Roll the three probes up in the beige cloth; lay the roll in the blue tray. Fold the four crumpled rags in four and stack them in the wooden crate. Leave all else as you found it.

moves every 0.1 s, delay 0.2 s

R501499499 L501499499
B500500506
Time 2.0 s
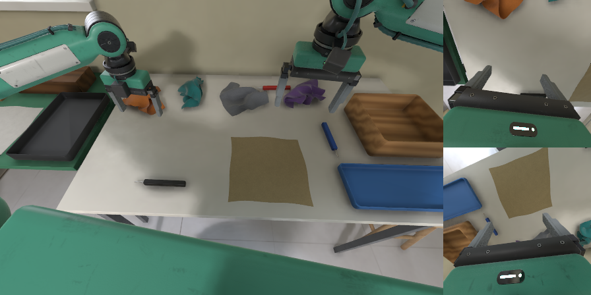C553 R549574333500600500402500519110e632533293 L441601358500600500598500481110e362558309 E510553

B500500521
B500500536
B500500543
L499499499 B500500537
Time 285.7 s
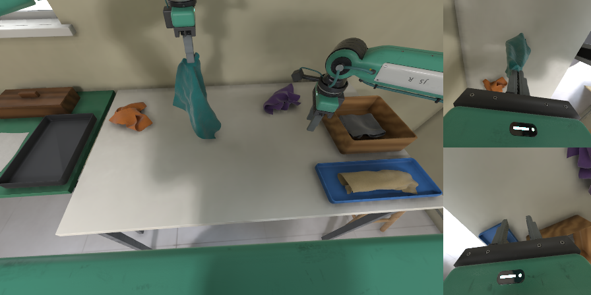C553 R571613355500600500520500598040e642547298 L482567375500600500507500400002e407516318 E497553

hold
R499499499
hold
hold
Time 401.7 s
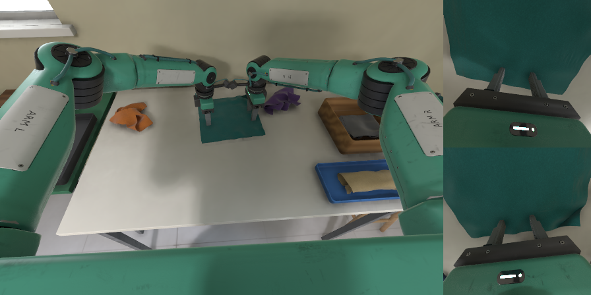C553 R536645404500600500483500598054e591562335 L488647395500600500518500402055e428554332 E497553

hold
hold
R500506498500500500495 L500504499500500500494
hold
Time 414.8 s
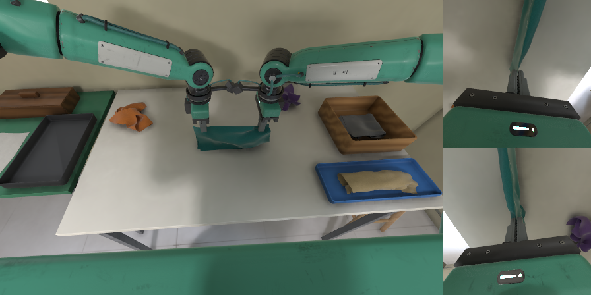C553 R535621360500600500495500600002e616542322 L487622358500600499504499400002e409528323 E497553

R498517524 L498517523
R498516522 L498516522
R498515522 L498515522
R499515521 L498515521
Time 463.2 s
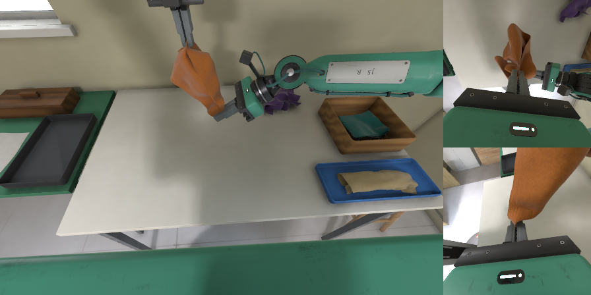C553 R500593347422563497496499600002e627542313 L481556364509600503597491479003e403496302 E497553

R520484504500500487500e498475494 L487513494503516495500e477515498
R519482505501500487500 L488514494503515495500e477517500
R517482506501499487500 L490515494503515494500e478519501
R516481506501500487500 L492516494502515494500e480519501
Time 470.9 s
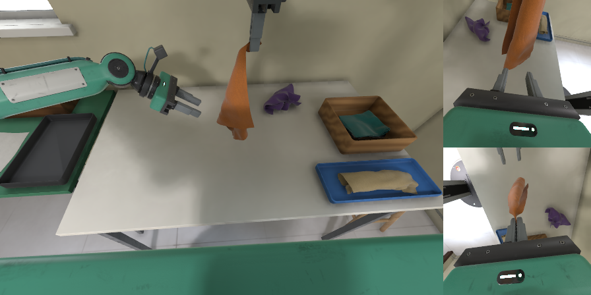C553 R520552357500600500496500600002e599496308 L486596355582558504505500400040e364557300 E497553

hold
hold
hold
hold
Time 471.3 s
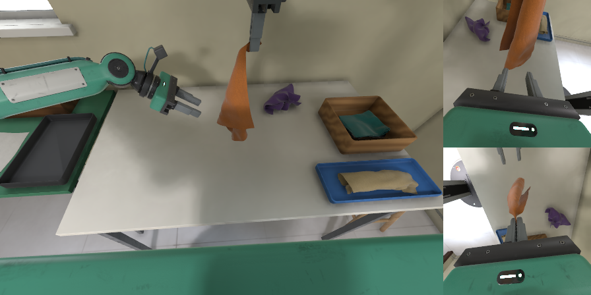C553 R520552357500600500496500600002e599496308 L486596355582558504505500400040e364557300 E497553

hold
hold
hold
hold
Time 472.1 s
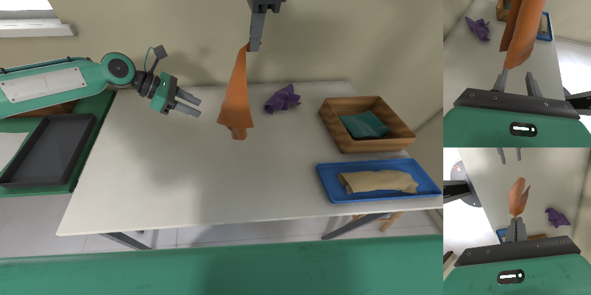C553 R520552357500600500496500600002e599496308 L486596355582558504505500400040e364557300 E497553

hold
hold
hold
hold
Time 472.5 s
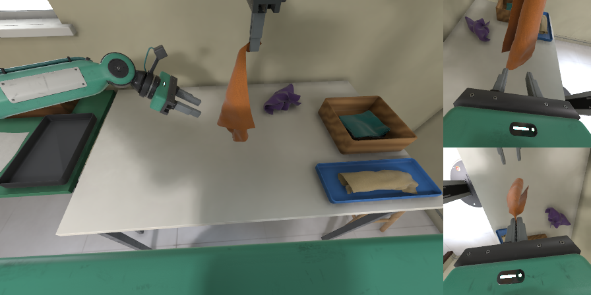C553 R520552357500600500496500600002e599496308 L486596355582558504505500400040e364557300 E497553

hold
hold
hold
hold
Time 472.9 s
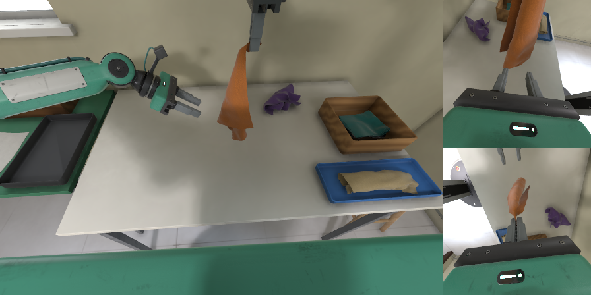C553 R520552357500600500496500600002e599496308 L486596355582558504505500400040e364557300 E497553

hold
hold
hold
hold
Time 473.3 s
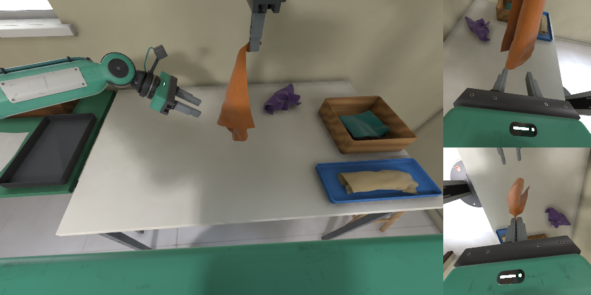C553 R520552357500600500496500600002e599496308 L486596355582558504505500400040e364557300 E497553

hold
hold
hold
hold
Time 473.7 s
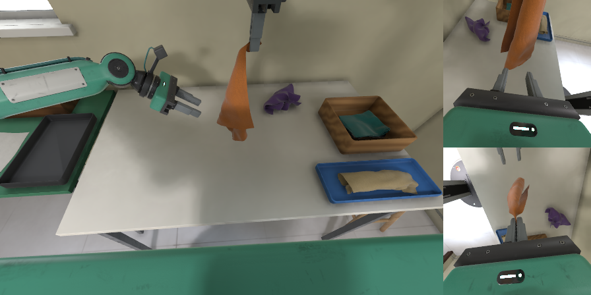C553 R520552357500600500496500600002e599496308 L486596355582558504505500400040e364557300 E497553

hold
hold
hold
hold
hold
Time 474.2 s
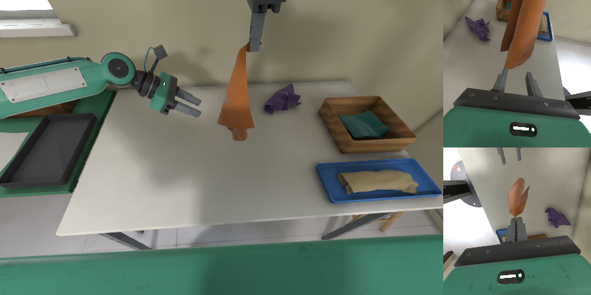C553 R520552357500600500496500600002e599496308 L486596355582558504505500400040e364557300 E497553

hold
L504500511500505499497
L507501523500511498495e520513521
L510503528499513498500
L510502528500513498500
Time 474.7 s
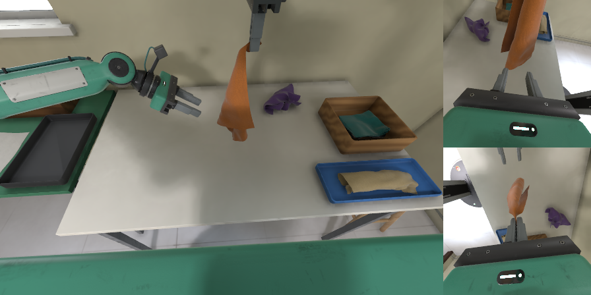C553 R520551357500600500496500600002e599496308 L488596360582557498497500400035e368560304 E497553

L509502527500513498500
L508502526500512498495
L509502524500512498500e536509524
L510503519500512498500e536506522
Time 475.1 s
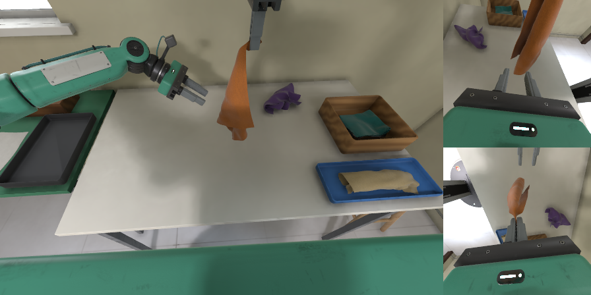C553 R520551356500600500496500600002e599495307 L491597372582554481478500402030e381565314 E497553

L511503511500512498500
L512504503500511498497
L513503496500511499500
L513504491500511499500
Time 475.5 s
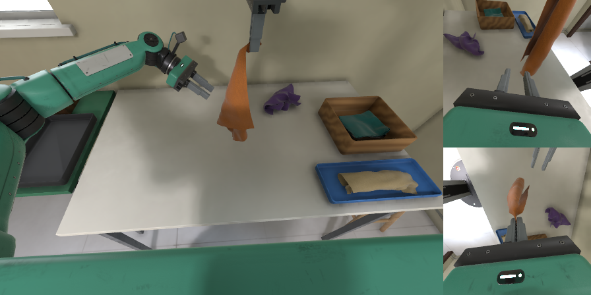C553 R520552356500600500496500600002e599496307 L496599377579551467461500408027e394569321 E497553

L513504490500511499500
L512504491499510499500
L508502494500507500500
hold
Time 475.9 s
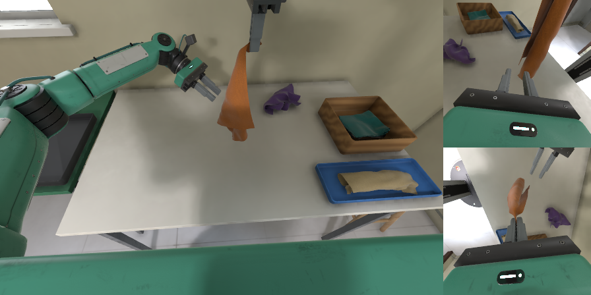C553 R520552356500600500496500600002e599496307 L501601374574550454447500415027e403571325 E497553

L500499499500500500500
hold
hold
L507501495
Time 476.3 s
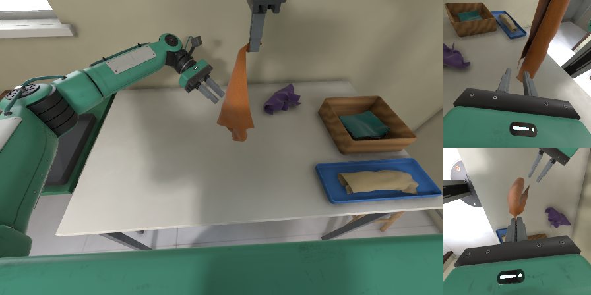C553 R520552356500600500496500600002e599496307 L502602373572550452445500417027e404571326 E497553

L514503491500500500497e506501502
L517504489e506500502
L517504489
L517504489
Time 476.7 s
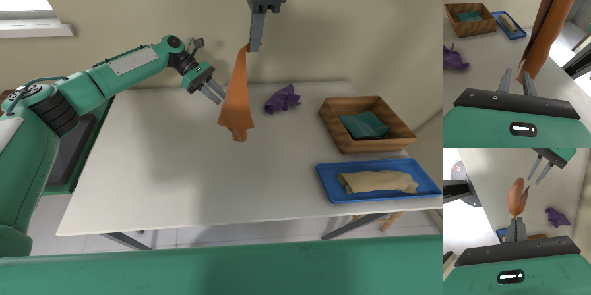C553 R520552356500600500496500600002e599496307 L506603371572549452445500417024e405571326 E497553

L516503490
L510502493
hold
hold
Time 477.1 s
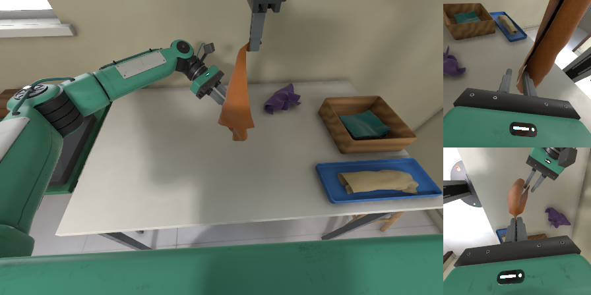C553 R520552356500600500496500600002e599496307 L512604367572550452445500417024e407573326 E497553

hold
hold
hold
hold
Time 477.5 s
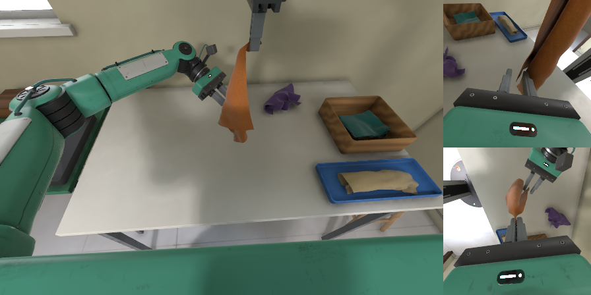C553 R520552356500600500496500600002e599496307 L513604367572549452445500417024e407573326 E497553

hold
hold
hold
hold
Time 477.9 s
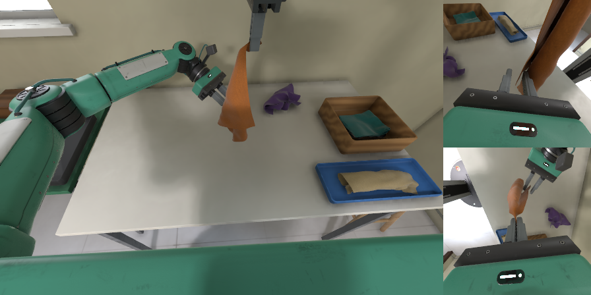C553 R520552356500600500496500600002e599496307 L513604367572549452445500417024e407573326 E497553

L499499498500500500488
L499499498500500500476
hold
L500499498
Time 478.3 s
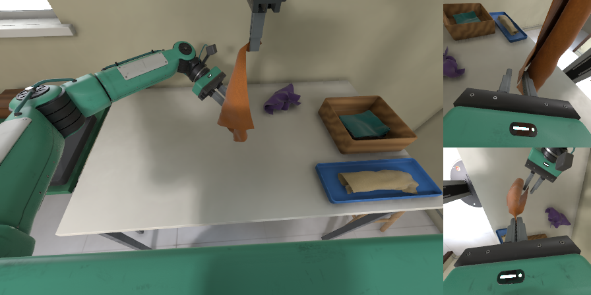C553 R520552356500600500496500600002e599496307 L512604367572549452445500417002e407573326 E497553

hold
hold
hold
hold
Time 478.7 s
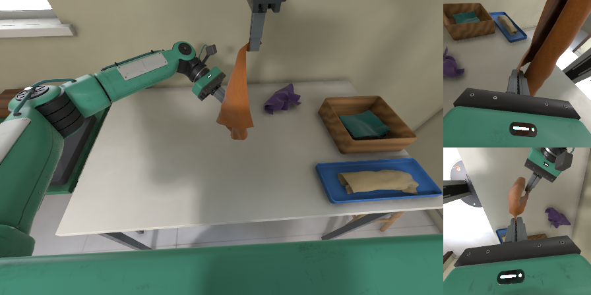C553 R520552356500600500496500600002e599496307 L512604367572549452445500417002e407573326 E497553

hold
hold
hold
hold
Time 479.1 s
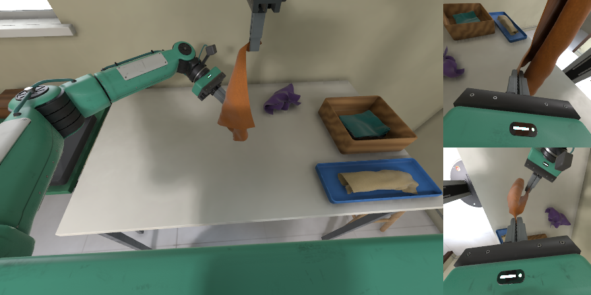C553 R520552356500600500496500600002e599496307 L512604367572549452445500417002e407573326 E497553

hold
hold
hold
hold
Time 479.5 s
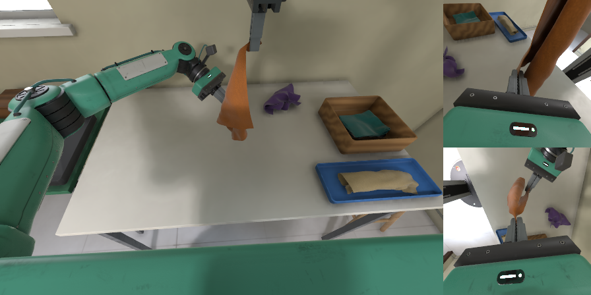C553 R520552356500600500496500600002e599496307 L512604367572549452445500417002e407573326 E497553

hold
hold
hold
hold
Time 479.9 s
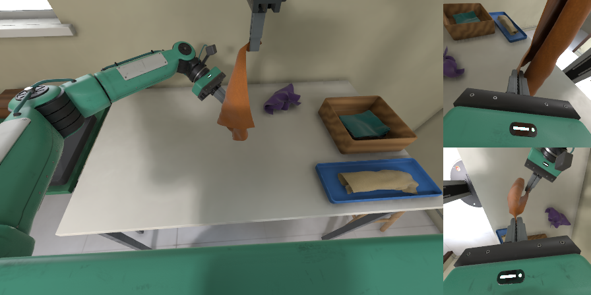C553 R520552356500600500496500600002e599496307 L512604367572549452445500417002e407573326 E497553

R506501498 L491497496502497506500
R511503497 L482494494503493511500
R513505496 L478491493504492514500e476472493
R512506496 L479492492504492514500e479470493
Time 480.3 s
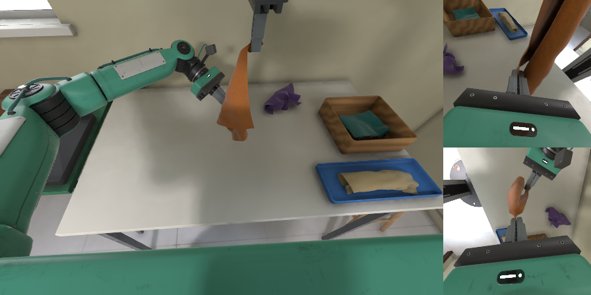C553 R523553356500600500496500600002e601496307 L508603365570558458450497413002e402569325 E497553

R512507497 L480491492504492514500e483470494
R512508498 L481491492503493514500e486471493
R511509498 L482489492503493514500
R511510498 L483488492503492514500
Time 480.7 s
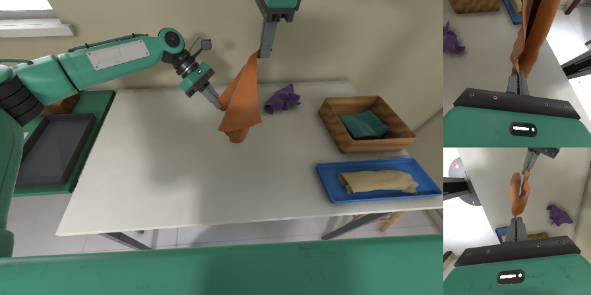C553 R527556355500600500496500600002e606498306 L500600363562572468460494409002e393556322 E497553

R510510498 L483487492504492514500
R509511498 L484487492504493514500
R508511498e505504501 L485486491503493514500
R507512499e505503501 L485486491503492514500
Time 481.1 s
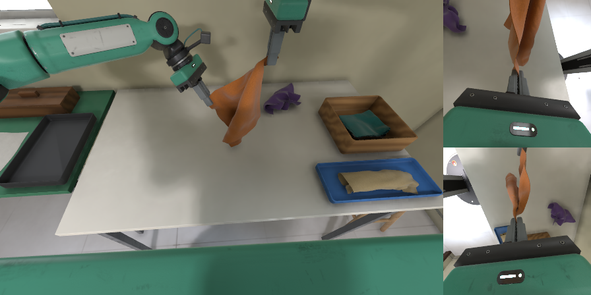C553 R532560355500600500496500600002e610500305 L493595360549585479472492404002e389543318 E497553

R506513498 L485485491504492514500
R506514498 L487484491504492514500
R505514499 L488484491503492514500
R504515499 L489484491503493514500
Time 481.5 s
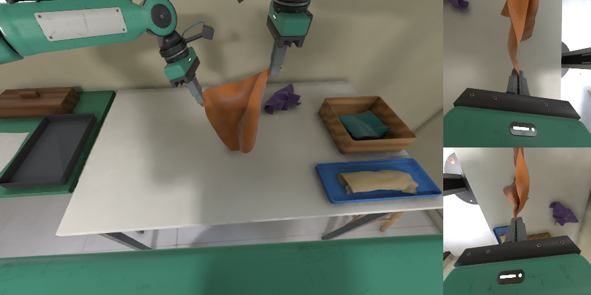C553 R534567355500600500496500600002e613503305 L487590357532594489485493401002e389531315 E497553

R503515498 L489483491504493515500e512470494
R502516498 L491482491504492514500e514469494
R501516499 L492481490503492514500
R500515499 L493482491503493513500
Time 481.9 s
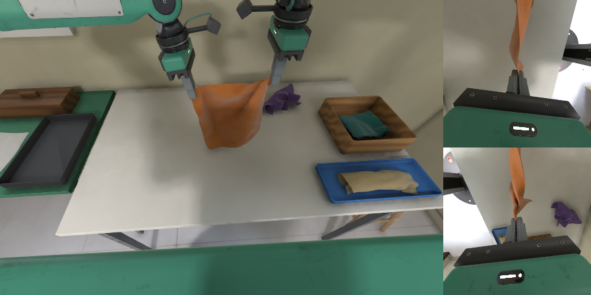C553 R536574355500600500495500600002e614505306 L482583354513599497497497400002e393518312 E497553

R499510499 L496489495502496509500
R500503499 L498495498
hold
hold
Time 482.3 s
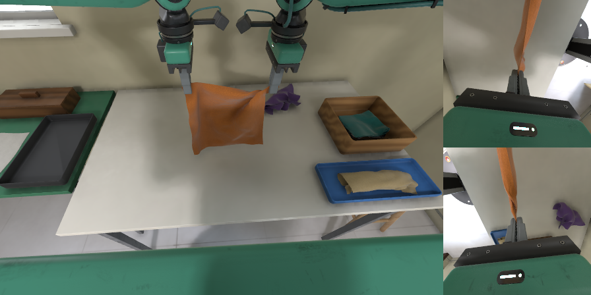C553 R536578355500600500496500600002e614507308 L480578352500600500504500400002e397511311 E497553

hold
hold
hold
hold
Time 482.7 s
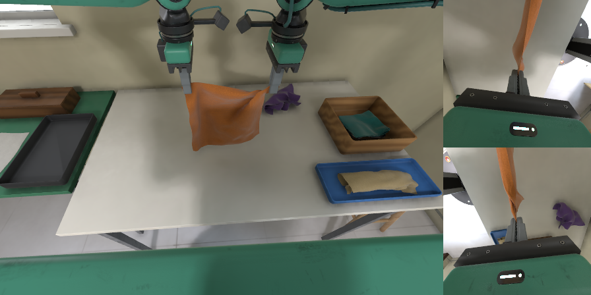C553 R536578355500600500496500600002e614507308 L480578352500600500504500400002e397511311 E497553

hold
hold
hold
hold
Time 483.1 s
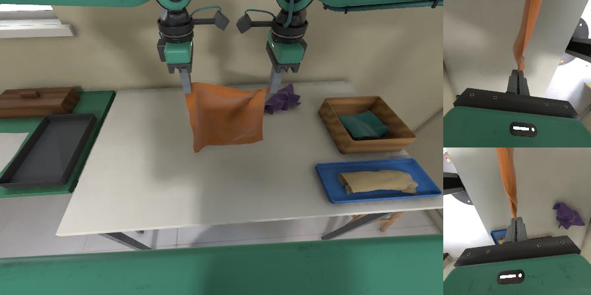C553 R536578355500600500496500600002e614507307 L480578352500600500504500400002e397511311 E497553

hold
hold
hold
hold
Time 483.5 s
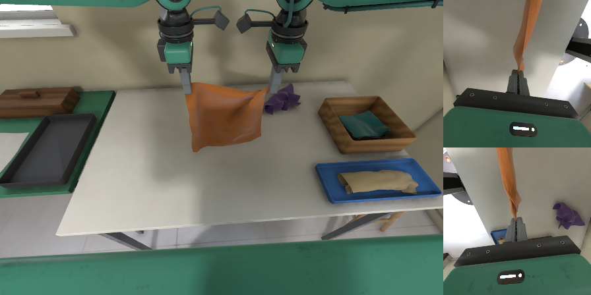C553 R536578355500600500496500600002e614507307 L480578352500600500504500400002e397511311 E497553

hold
hold
hold
hold
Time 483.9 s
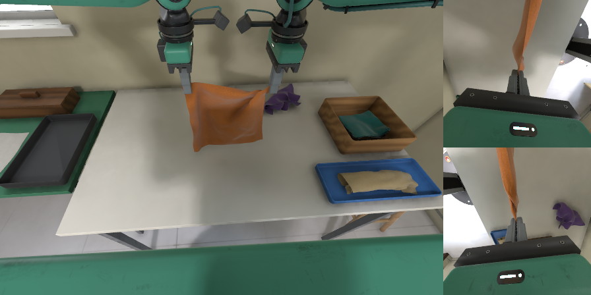C553 R536578355500600500496500600002e614507307 L480578352500600500504500400002e397511311 E497553

hold
hold
hold
hold
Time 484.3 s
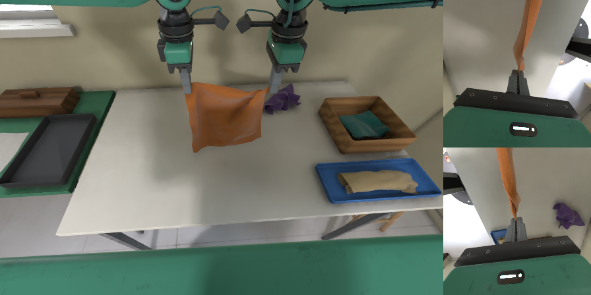C553 R536578355500600500496500600002e614507307 L480578352500600500504500400002e397511311 E497553

hold
hold
hold
hold
